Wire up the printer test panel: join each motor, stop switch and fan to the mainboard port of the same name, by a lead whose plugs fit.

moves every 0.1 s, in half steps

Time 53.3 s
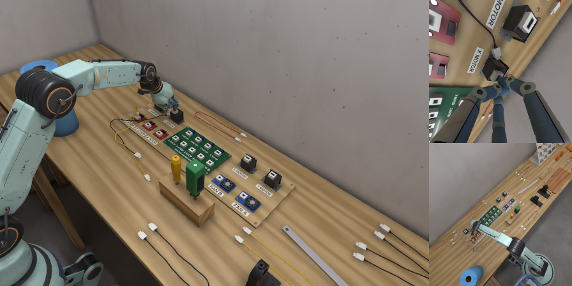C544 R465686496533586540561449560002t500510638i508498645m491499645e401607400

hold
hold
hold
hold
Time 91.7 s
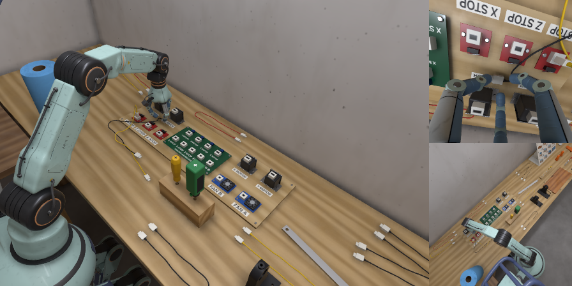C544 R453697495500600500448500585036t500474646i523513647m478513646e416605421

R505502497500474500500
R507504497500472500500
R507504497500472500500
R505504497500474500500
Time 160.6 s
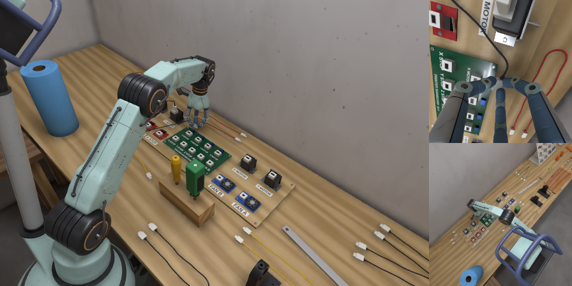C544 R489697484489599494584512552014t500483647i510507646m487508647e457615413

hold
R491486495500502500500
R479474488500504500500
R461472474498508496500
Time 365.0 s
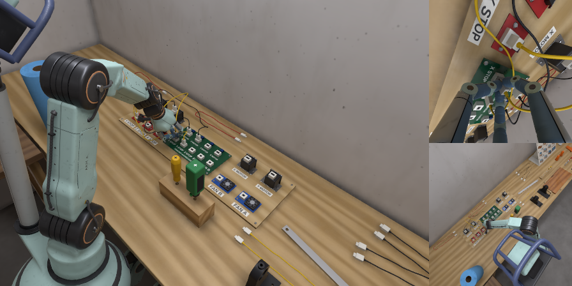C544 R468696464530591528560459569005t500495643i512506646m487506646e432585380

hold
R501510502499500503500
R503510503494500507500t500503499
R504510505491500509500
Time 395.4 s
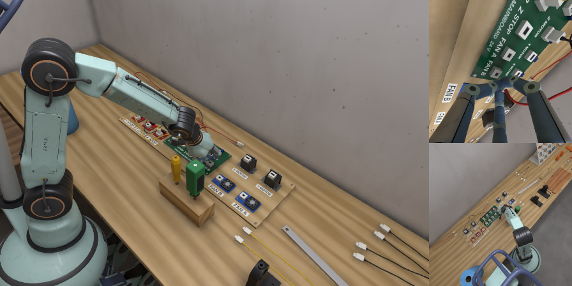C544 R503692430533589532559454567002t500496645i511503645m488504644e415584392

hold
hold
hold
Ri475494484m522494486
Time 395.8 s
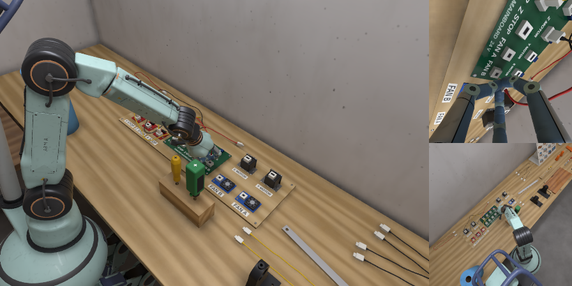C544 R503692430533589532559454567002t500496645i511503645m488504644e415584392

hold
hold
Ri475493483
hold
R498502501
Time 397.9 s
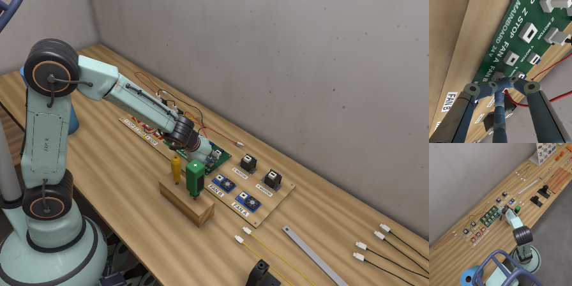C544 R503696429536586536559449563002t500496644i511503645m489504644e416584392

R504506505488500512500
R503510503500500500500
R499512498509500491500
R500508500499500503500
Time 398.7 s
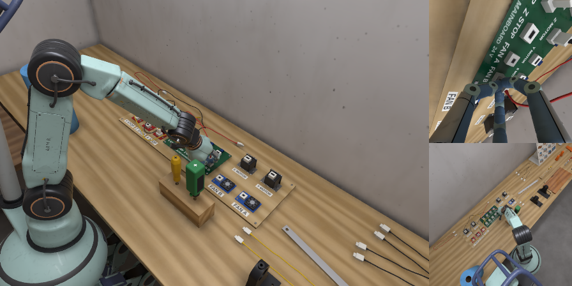C544 R503696430533588533560453565002t500497644i510504644m488504644e417585392

hold
R503508501500500500500
hold
hold
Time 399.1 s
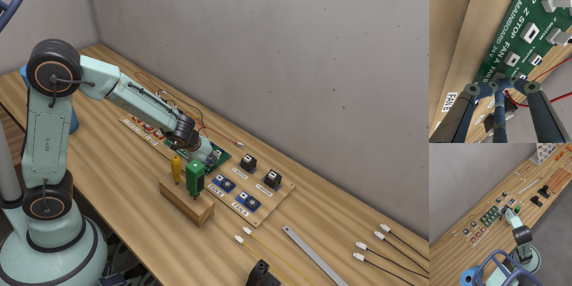C544 R503696430534588534560452564002t500497644i511504644m488504644e417585392

hold
R501508502497500503500
R502508504493500508500
hold
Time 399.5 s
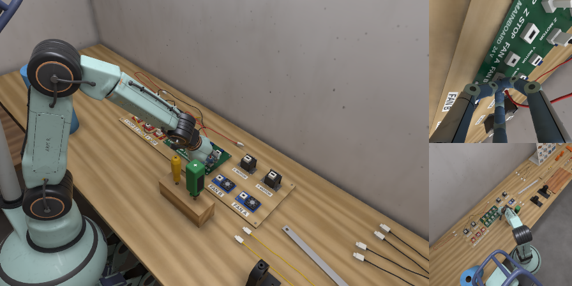C544 R503696430532589532561454565002t500497644i511504644m488504644e418585392

R501512502506500495500
R499512498512500488500
R500510500498500501500
R504506505488500512500
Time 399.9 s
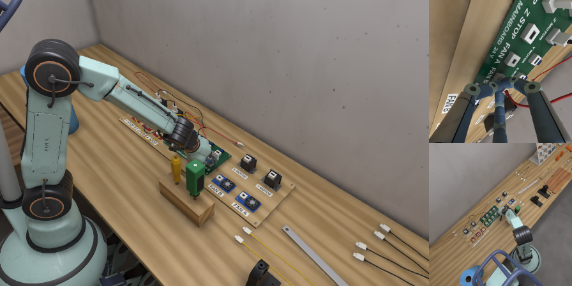C544 R502697429535587534559451564001t500497644i510504644m488504644e417585392

R503510503500500500500t500504498m524493485
R499512498512500488500
R498510496506500495500
R503508501495500504500i474492482
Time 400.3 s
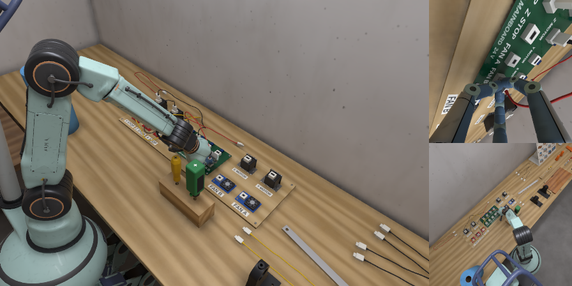C544 R502697429537586537558448563002t500497644i510504644m488505644e417585392

R504506505494500505500
hold
R503506501
hold
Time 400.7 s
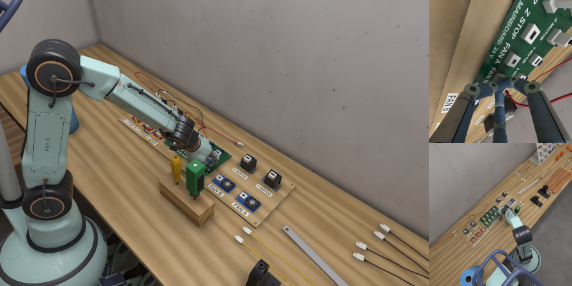C544 R503697430535587534559451564002t500497644i510504644m488505644e417585392

R503508501502500499500
R500510500508500494500
R499510498507500492500
R503508503495500504500
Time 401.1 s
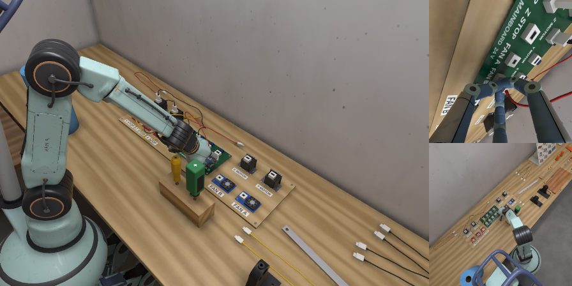C544 R502697429538585538557447562002t500497644i510504644m488505644e417585392

R504506505488500512500
R503510501500500500500
R499512498511500490500m524493484
R503508501498500501500
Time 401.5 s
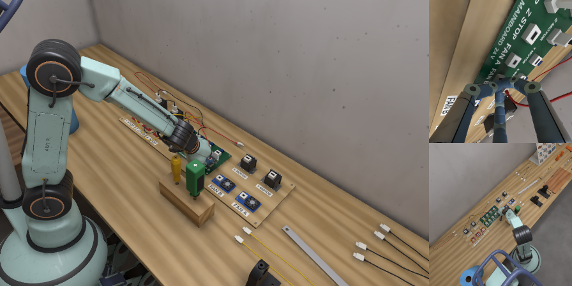C544 R502698429537585538558447562002t500497644i510504644m488505644e417585392

R504504505486500513500
R503508503494500505500
R502510499505500496500
R502510499506500495500m524493485
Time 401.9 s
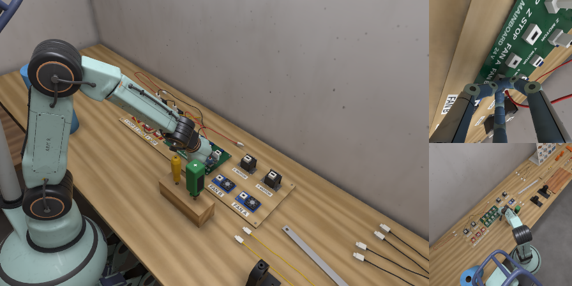C544 R503698429535587535559450564002t500497644i510504644m488505643e418585392

hold
hold
R503510503495500504500
R503510503493500508500
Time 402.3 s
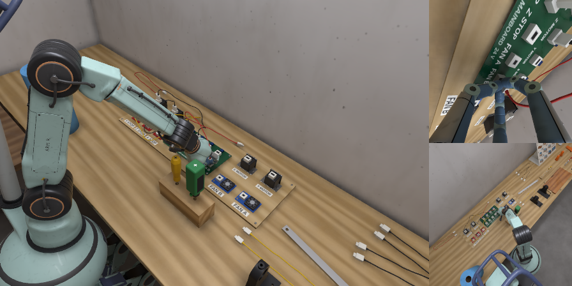C544 R503698429535587535559450564002t500497644i511504644m489505643e418585392

R503510503497500503500
R501510502503502497500
R502506499505502496500
R502502499
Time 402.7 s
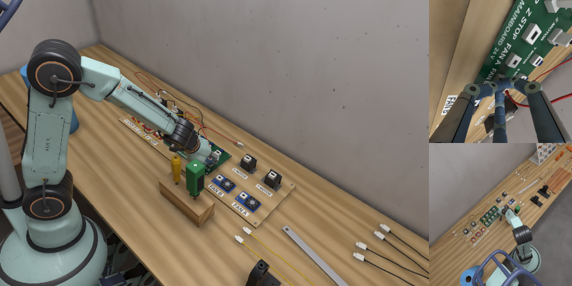C544 R503698429536586536559449563002t500497644i511504644m489505643e417585392

R503498501
R503496501
hold
hold
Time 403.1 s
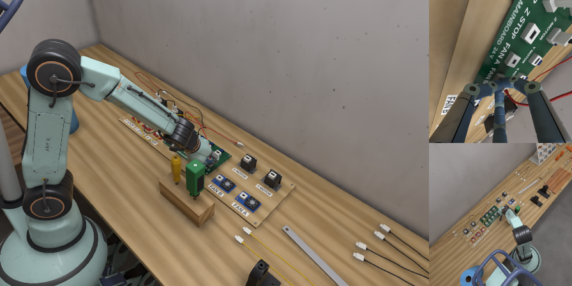C544 R503697430536586536559450563002t500496645i511503644m488504643e417585392

Rt500504498i481493488m518493489
Rt500501500i493498497m507498497
R500498500t500499500i501501500m499501500
Rt500497500i502502500m497502500
Rt500495500i504503500m496503500
Rt500485501i507507501m492507502
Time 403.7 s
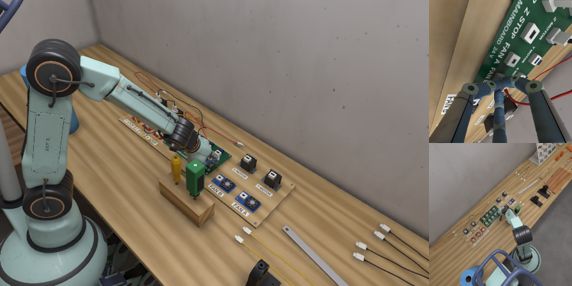C544 R503697430536586536559449563008t500493645i514504645m486505644e417585392

Rt500486501i507507501m492507502
Rt500490501i503504501m497504502
Rm501501501
Ri499500501
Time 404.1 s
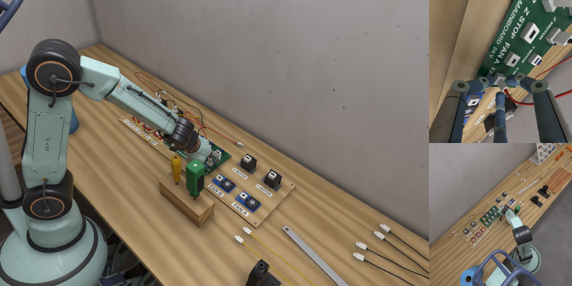C544 R503697430536586536559449563027t500479646i519510646m480511646e417585392

hold
hold
R497498499
R497476499
R499450498500498500500
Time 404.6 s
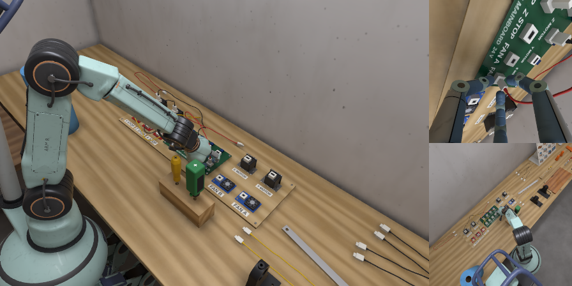C544 R502695430536586536559449563026t500479646i518510647m482510646e415584391

R508424498498490501500
R523408502497482503500i500501500
R549428524495478509500
R571460544491474513500
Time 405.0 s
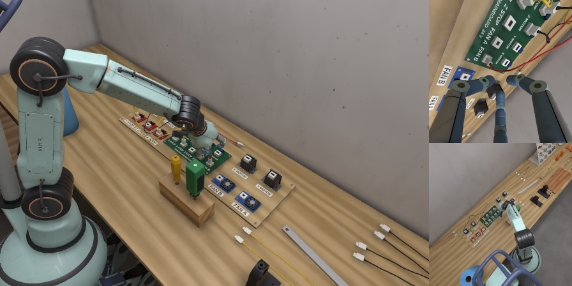C544 R507678431529588538553452570026t500479646i518510647m482510646e414583390

R580488562485472516500
R578504568483472517500
R573516572480474514500
R569526574477476513500
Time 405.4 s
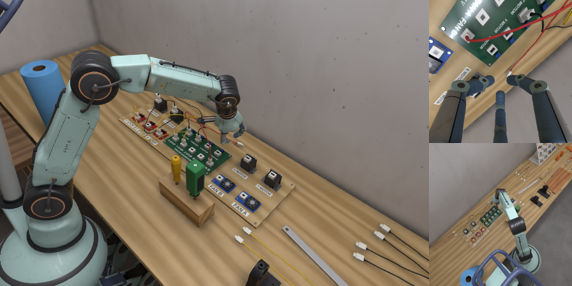C544 R523678445511595529542469585026t500479646i518511647m482510646e437595399

R561538575474478510500
R553548572472482506500
R545558563471488505500
R534568550471492505500
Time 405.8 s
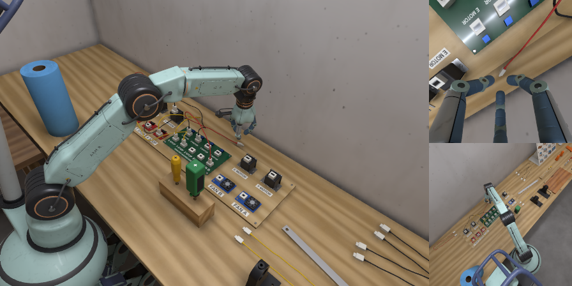C544 R534689459501600509531491595026t500479646i518511647m482510646e457619413

R521564532481496502500
R509550514493498499500
R502526504
hold
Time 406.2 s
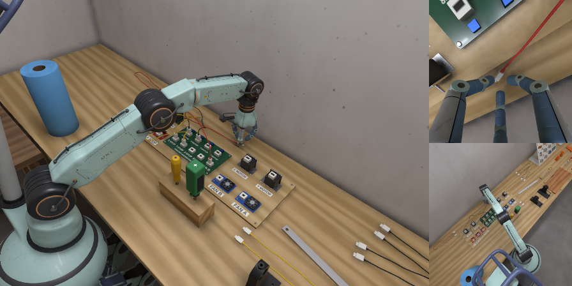C544 R537699463500600500529500596026t500479646i518511647m482510646e462633419

R502502499
hold
R500500500
hold
hold
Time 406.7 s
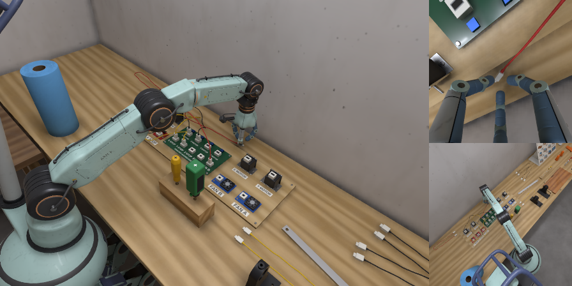C544 R537700463500600500529500596026t500479646i518511647m482510646e462632419

hold
R500502500
R500506500
R500510500500502500500
R500512500
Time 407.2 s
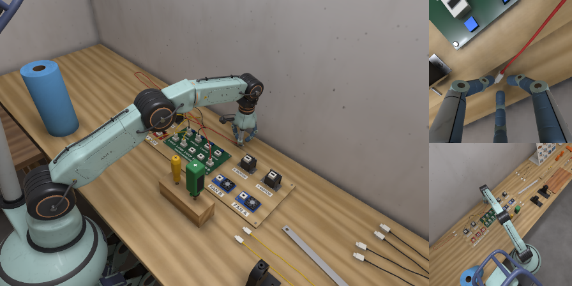C544 R537701463500600500530500595026t500479646i518511647m482510646e462632419

R500512500
R500512500
R502512499
R502510499
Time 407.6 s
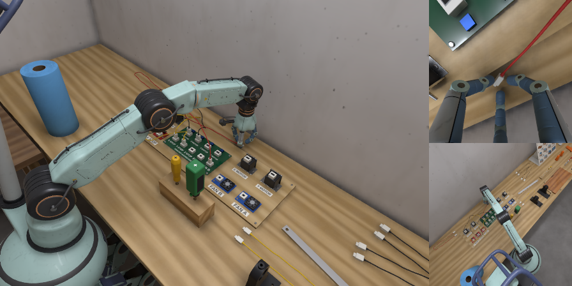C544 R537704463500600500530500595026t500479646i518511647m482510646e462633420

R500510500
hold
R500502500
R500500500t500499500
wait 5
Rt500504500i496498500m503498500
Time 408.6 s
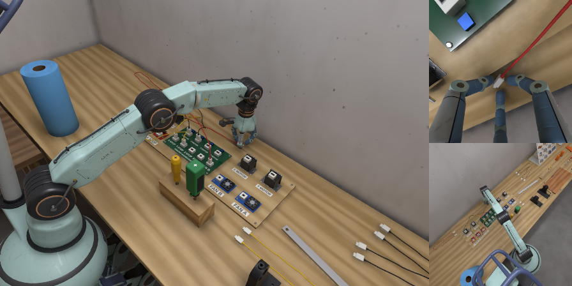C544 R537705463500600500530500595026t500478646i518511646m482510646e462633420

hold
Rt500504500i496497500
Rt500504500i496497500m503498500
Rt500504500i496497500m503498500
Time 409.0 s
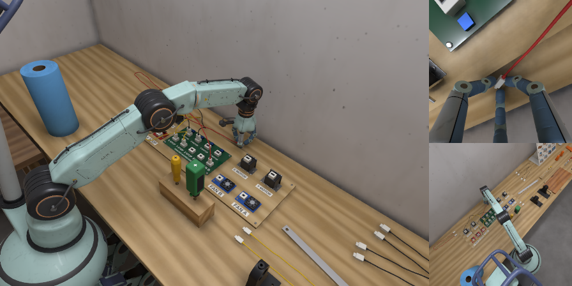C544 R537705463500600500530500595017t500483646i514508647m485508646e462633420

Rt500504500i496498500m503498500
Rt500505500i496497500m504498500
Rt500499500i500500499
Rt500503498i495497497m503498498
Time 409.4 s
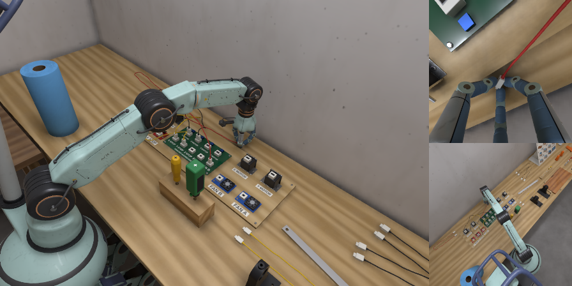C544 R537705463500600500530500595013t500485647i512507647m488507647e462633420

Rt500507496i491494494m507496495
Rt500511495i488492493m509494494
Ri490493494
Ri493493496m506494496
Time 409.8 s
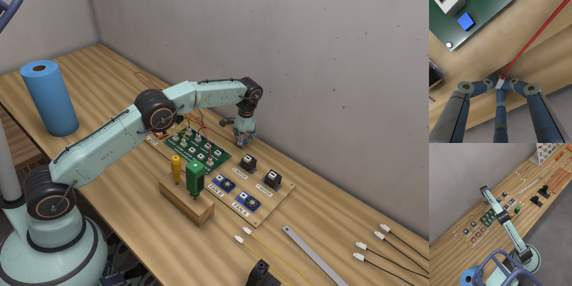C544 R537705463500600500530500595007t500486646i507506644m491506644e462633420

Rt500507497i499495499m502496499
Ri500494499
hold
Rm502495498
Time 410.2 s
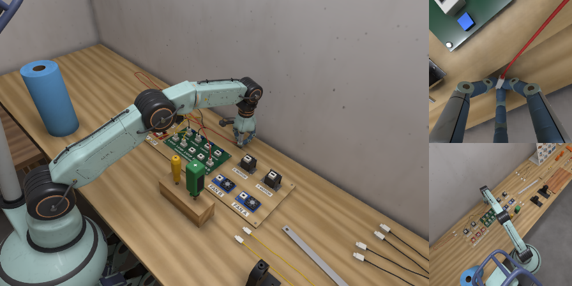C544 R537705463500600500530500595008t500486646i508506645m491507645e462633420

hold
hold
Rt500509496m501495498
hold
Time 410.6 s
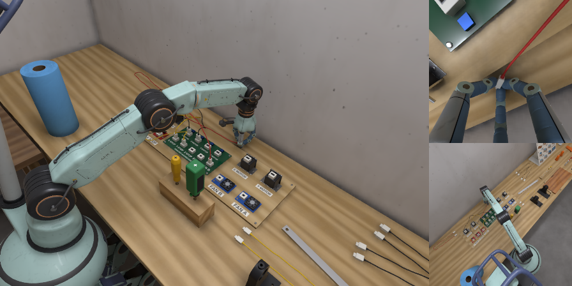C544 R537705463500600500530500595008t500485646i508506645m490506645e462633420

hold
R504488500502506499500i500493499
R510476502504512498500
R518478505505520496500
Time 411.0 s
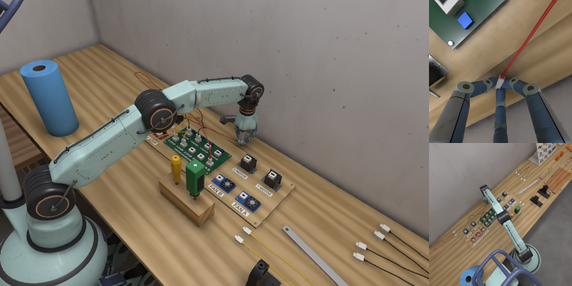C544 R539702464501600502535498593008t500485647i508506646m490506645e462633419

R525488506506526495500
R530496508509530496500
R533502509509530496500t500509495i500494498m500495499
R523510507505524496500
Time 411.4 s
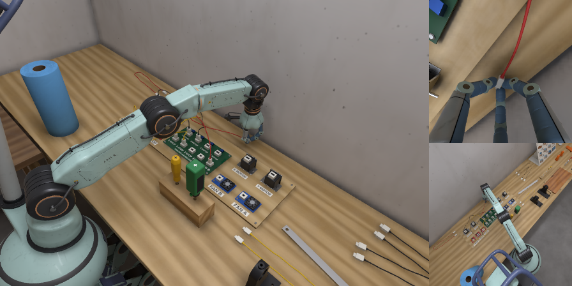C544 R545701465505600506555492583008t500485646i508506645m490506645e465638419

R512514503503516497500
R505510502
R502504499502502499500
R500500500
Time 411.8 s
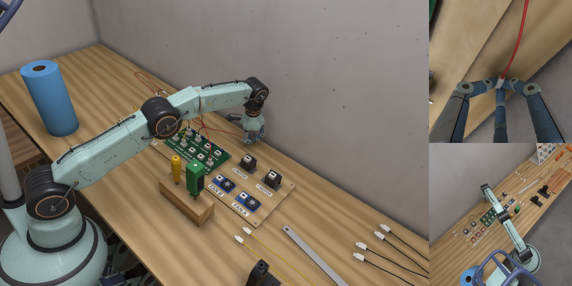C544 R546703466507600507559490580008t500485646i508506645m490506645e466639419

hold
hold
hold
R500504500
R500506500
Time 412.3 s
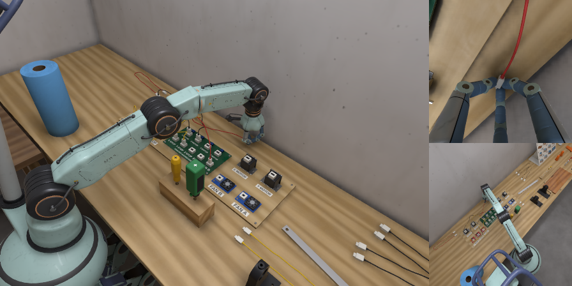C544 R546703466507599507558490581008t500485646i508506645m490506645e466639419

R500508500
R500506500
R500506500
R500506500
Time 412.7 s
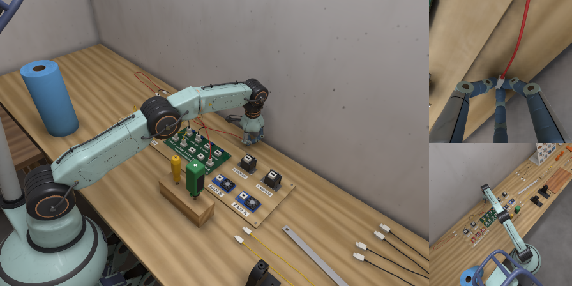C544 R546705466507600507558490581008t500486646i508506645m490506645e466639419

R500500500
Ri499493498m502494498
Rt500510495i500493498
Rt500509496m501494498
